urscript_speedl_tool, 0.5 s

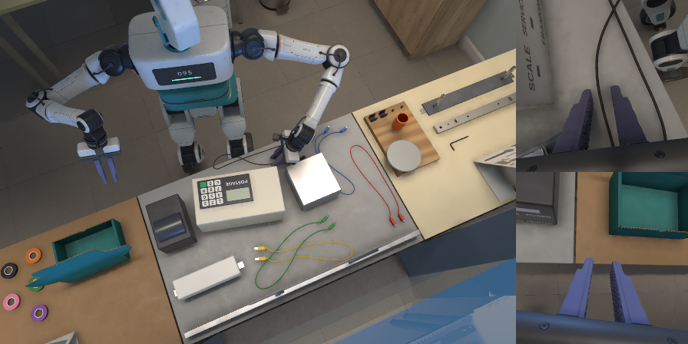R -557 1248 428, -5 90 -43, -95 -18 -26, 24. L 47 1436 567, -40 91 -5, -11 0 99, 26. Base. Camera 1458, -1 94 34, 100 1 0

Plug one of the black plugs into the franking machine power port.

speedl(in_tool([0.000, 0.000, 0.000, 0.00, 0.00, 0.00]), a=5) # right
rq_move(207) # right
speedl(in_tool([-0.050, 0.017, -0.100, -0.03, -0.74, -0.19]), a=5) # left
rq_move(209) # left
set_base([0.000, 0.000, 0.000])
